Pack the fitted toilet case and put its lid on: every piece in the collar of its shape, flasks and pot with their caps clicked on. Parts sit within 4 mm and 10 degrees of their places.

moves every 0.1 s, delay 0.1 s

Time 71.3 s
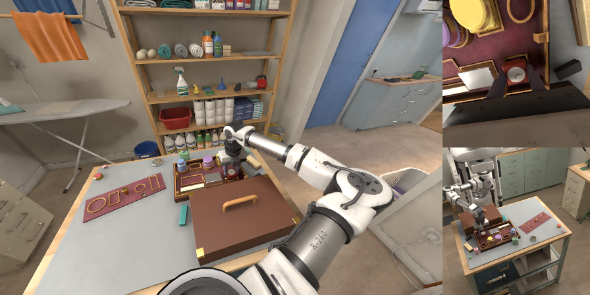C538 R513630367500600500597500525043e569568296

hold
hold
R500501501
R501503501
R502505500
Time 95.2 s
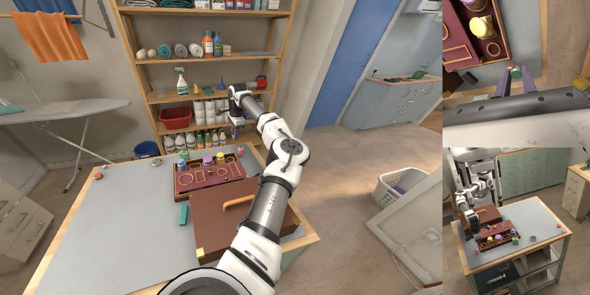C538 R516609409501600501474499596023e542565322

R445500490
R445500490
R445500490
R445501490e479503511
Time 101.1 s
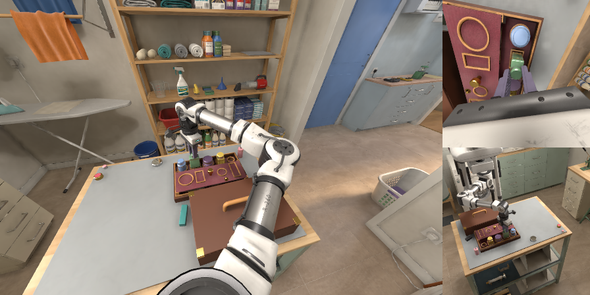C538 R468615382500600499441501580023e538568325

R500506500
R500506500
R500505500
R500505500
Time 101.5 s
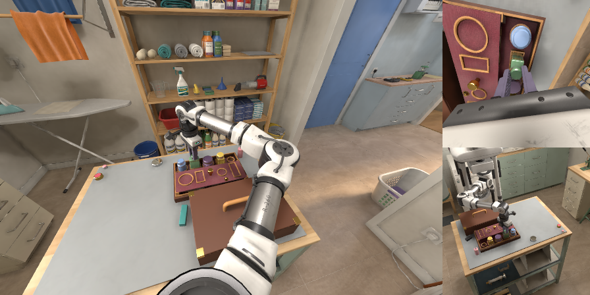C538 R468618381500600499441501580023e538569325

R500505500
R500504500
hold
hold
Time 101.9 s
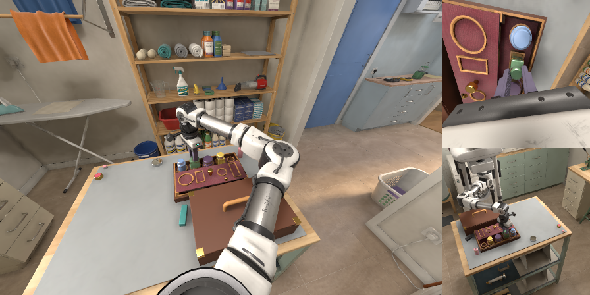C538 R468620381500600499441501580023e538570325

R500500500500500500510
R500500500500500500509
hold
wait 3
R500496500
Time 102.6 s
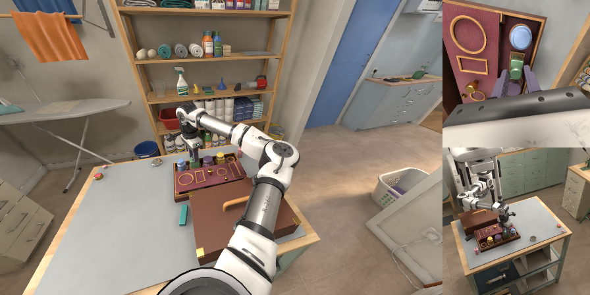C538 R468620381500600499441501580032e538570325

R500487500500501500500
R493479501500504500500
R478479503500511500500
R464484504500516500500
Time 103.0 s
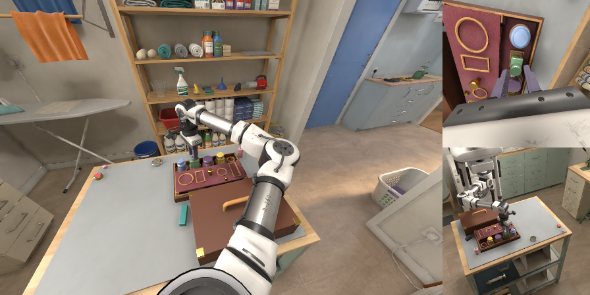C538 R468615382500600499442501582032e537568325

R455491505500519500500
R453496505500520500509
R452499505500520500500
R452501505500520500518
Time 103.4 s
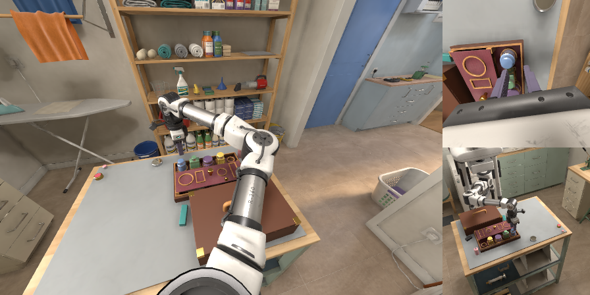C538 R451611384500600499464501593032e523564331

R452504505501520500500
R454510505501520500500
R457518505500519500500
R463527504500519500500
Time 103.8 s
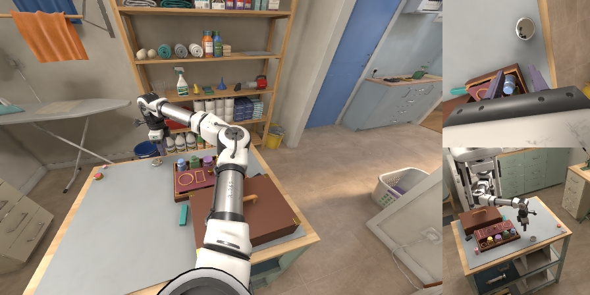C538 R432612386500600500492500600050e506564335

R472534503500519500500
R483535502501517501500
R492529501501513501500
R497520500500508500500
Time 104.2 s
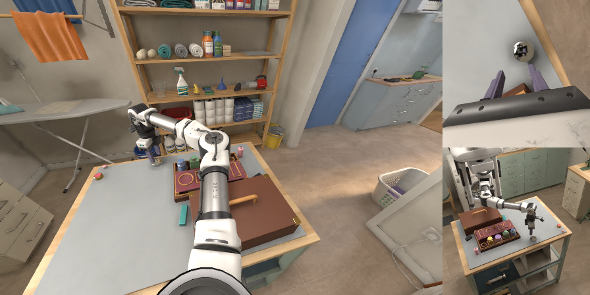C538 R420625387500600500518500598050e495570337

hold
R500502500500501500500
hold
R500500500
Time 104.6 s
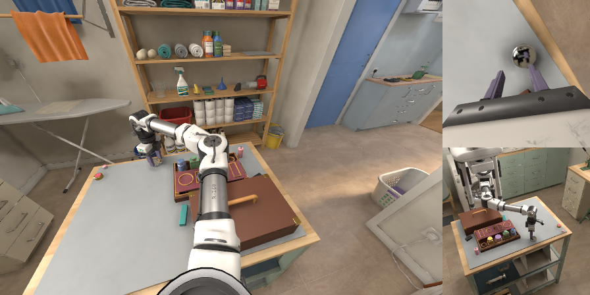C538 R419630387500600500526500597050e494572337

B500501500
B500504500
B500509500
B500516500
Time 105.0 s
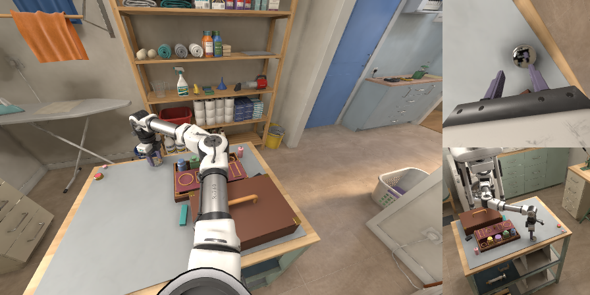C538 R419630387500600500526500597050e494572337

B500522500
B500527500
B499532500
B499536499
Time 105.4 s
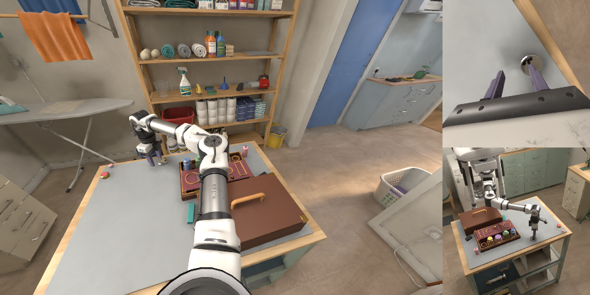C538 R419630387500600500526500597050e494572337

B500539499
B500542500
B500544500
R500500500 B499545500
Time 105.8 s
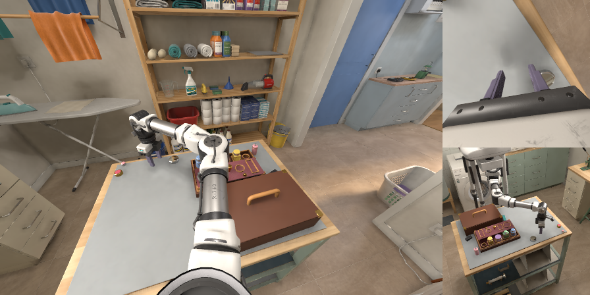C538 R419630387500600500526500597050e494572337

B499545500
B499544500
B500543499
B500541499
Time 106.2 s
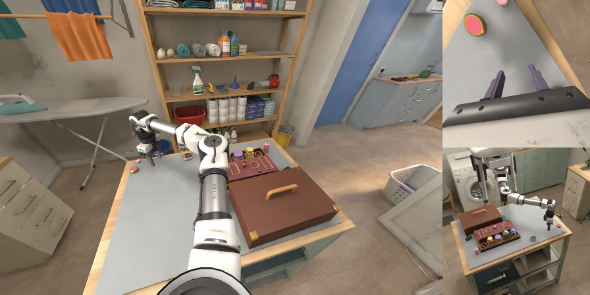C538 R419630387500600500526500597050e494572337

B500538500
B500534500
B500530500
B500525500
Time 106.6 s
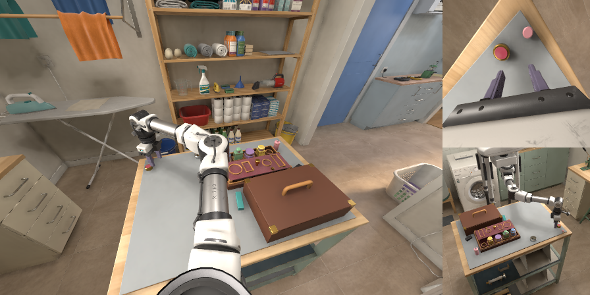C538 R419630387500600500526500597050e494572337

B499520500
B499514500
B500508500
hold
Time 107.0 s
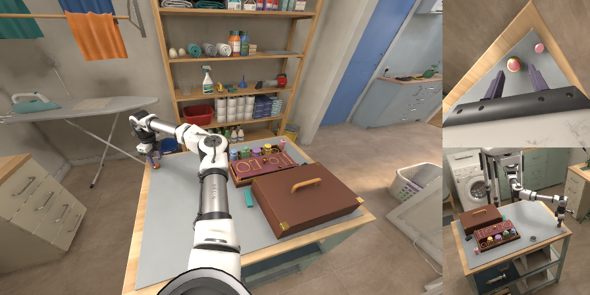C538 R419630387500600500526500597050e494572337

hold
hold
hold
hold
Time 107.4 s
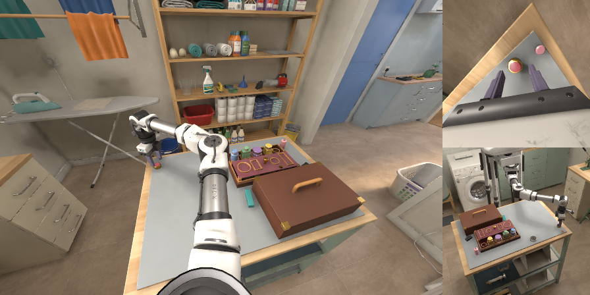C538 R419630387500600500526500597050e494572337

hold
hold
R499507499
R498515499500499500500
R498519499
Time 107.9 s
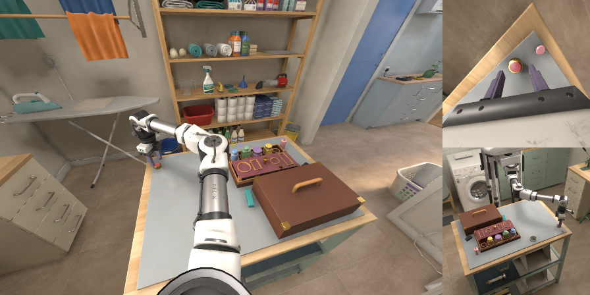C538 R419631387500600500526500597050e494573337

R499516500
R500509500
hold
R500500500
